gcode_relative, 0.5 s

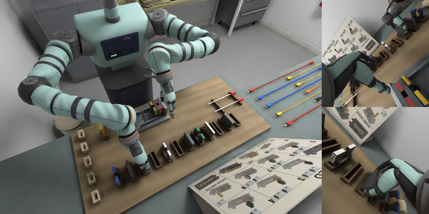R 674 -126 65, 0 0 -100, 100 0 0, 34, tips 13 8 104, 13 73 105, 5 37 58. L 541 45 131, 0 0 -100, -100 -1 0, 53, tips 13 5 104, 13 -84 105, 5 -36 61. Camera 865 -145 646, -53 26 -81, 45 89 -1

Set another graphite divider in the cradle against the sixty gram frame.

T1 G91 G1 X0.0 Y0.0 Z0.0 A0.0 B0.0 C0.0 S19.4
T1 M100 (middle) 0.0 0.1 -2.9
T2 G91 G1 X101.5 Y60.3 Z-12.6 A-0.1 B0.3 C-0.1 S53.0
